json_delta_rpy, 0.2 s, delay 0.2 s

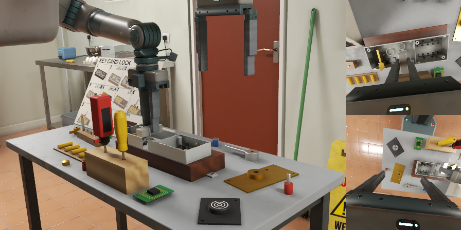R 493 -169 295, 0 0 -100, 0 100 0, 128. L 474 97 111, 1 0 -100, 0 -100 0, 26. Base. Camera -209 -780 417, 64 73 -24, 74 -67 -5

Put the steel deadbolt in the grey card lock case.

{"left": {"position": {"x": 0.0, "y": 0.9, "z": -4.2}, "grip": 0.14}}
